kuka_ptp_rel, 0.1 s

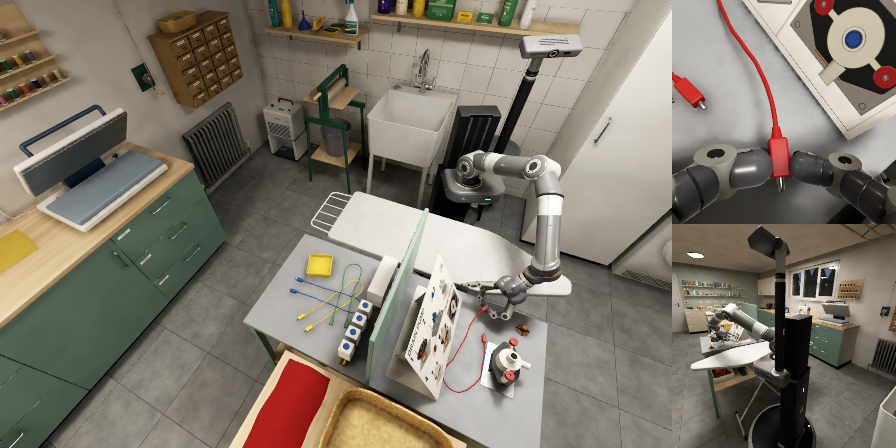R joints -30 54 -38 73 -26 60 144, 782 -67 937, 21 -59 -78, -85 -50 14, 10, tips 0 -20 158, 30 108 169, 0 13 160, -30 109 170. Torso joints 705. Base. Camera 1392 -572 2134, -65 -8 -75, -7 100 -4

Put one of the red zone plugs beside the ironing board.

PTP_REL {A1 -0.55, A2 -1.19, A3 -0.32, A4 1.22, A5 -0.24, A6 -1.25, A7 -0.03}
GRIP(0.0)
SET_thumb({thumb_x 0.0, thumb_y 1.1, thumb_z 0.0})
SET_index({index_x 0.0, index_y -2.6, index_z 1.1})
SET_middle({middle_x 0.0, middle_y -1.2, middle_z -0.4})
SET_ring({ring_x 0.0, ring_y -1.3, ring_z 0.8})
